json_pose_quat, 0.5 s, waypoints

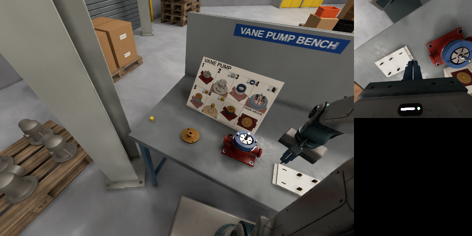R 383 -119 1000, 0 0 -100, 53 84 0, 3. Base. Camera -2 176 1516, 64 22 -74, 32 -95 0
{"arm": {"position": [0.383, -0.119, 1.000], "rotation": [0.000, -0.278, -0.960, 0.002], "gripper": 0.003}, "base": [0.000, 0.000, 0.000]}

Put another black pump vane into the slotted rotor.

{"arm": {"position": [0.423, -0.048, 1.035], "rotation": [0.002, 0.173, -0.985, 0.001], "gripper": 0.000}}
